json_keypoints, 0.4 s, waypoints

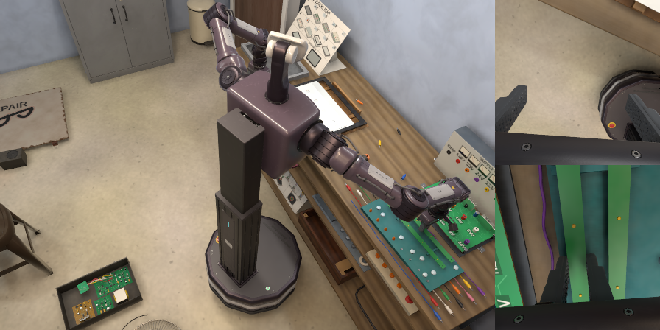R 413 -566 799, 0 0 -100, -96 27 0, 19. L 439 455 898, 0 0 -100, 0 -100 0, 110. Base. Camera -695 -634 2223, 44 44 -78, 73 -68 2
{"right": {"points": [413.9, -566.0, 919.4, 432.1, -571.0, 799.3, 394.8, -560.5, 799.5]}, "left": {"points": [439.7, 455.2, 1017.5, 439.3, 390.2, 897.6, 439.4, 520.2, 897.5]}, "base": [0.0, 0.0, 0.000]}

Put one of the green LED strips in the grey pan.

{"right": {"points": [396.1, -554.4, 950.3, 410.1, -559.6, 830.4, 382.8, -548.6, 830.3]}, "left": {"points": [439.4, 455.3, 1017.5, 439.3, 390.2, 897.6, 439.3, 520.2, 897.5]}}
